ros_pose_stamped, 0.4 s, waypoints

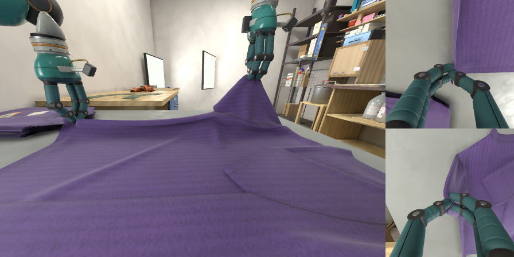R 581 -173 166, 0 -1 -100, -100 -1 0, 0, tips 0 -5 142, 12 7 144, -12 7 144. L 525 319 59, 0 0 -100, -100 -1 0, 0, tips 0 5 145, 12 -2 147, -12 -3 146. Base. Head 0 20. Camera 188 0 149, 94 0 -34, 0 -100 0
right_pose: {position: {x: 0.5806, y: -0.1728, z: 0.1663}, orientation: {x: 0.711, y: -0.703, z: 0.004, w: 0.000}}
right_gripper: {position: 0.0000}
right_thumb: {thumb_x: 0.0000, thumb_y: -0.0046, thumb_z: 0.1417}
right_index: {index_x: 0.0115, index_y: 0.0069, index_z: 0.1441}
right_middle: {middle_x: -0.0115, middle_y: 0.0072, middle_z: 0.1440}
left_pose: {position: {x: 0.5250, y: 0.3192, z: 0.0594}, orientation: {x: 0.710, y: -0.704, z: -0.001, w: 0.001}}
left_gripper: {position: 0.0000}
left_thumb: {thumb_x: 0.0000, thumb_y: 0.0055, thumb_z: 0.1446}
left_index: {index_x: 0.0115, index_y: -0.0021, index_z: 0.1468}
left_middle: {middle_x: -0.0115, middle_y: -0.0031, middle_z: 0.1459}
base: {forward: 0.0000, left: 0.0000, turn_left: 0.000}
head: {pan: -0.001, tilt: 0.349}

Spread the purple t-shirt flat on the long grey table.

right_pose: {position: {x: 0.5462, y: -0.1730, z: 0.1762}, orientation: {x: 0.711, y: -0.703, z: -0.004, w: 0.002}}
right_thumb: {thumb_x: 0.0000, thumb_y: 0.0177, thumb_z: 0.1268}
right_index: {index_x: 0.0115, index_y: -0.0131, index_z: 0.1333}
right_middle: {middle_x: -0.0115, middle_y: -0.0130, middle_z: 0.1332}
left_pose: {position: {x: 0.5066, y: 0.3192, z: 0.0742}, orientation: {x: 0.710, y: -0.705, z: 0.000, w: 0.000}}
left_thumb: {thumb_x: 0.0000, thumb_y: -0.0254, thumb_z: 0.1236}
left_index: {index_x: 0.0115, index_y: 0.0250, index_z: 0.1297}
left_middle: {middle_x: -0.0115, middle_y: 0.0206, middle_z: 0.1312}
base: {forward: -0.0001, left: 0.0003, turn_left: 0.000}
head: {pan: 0.015, tilt: 0.348}
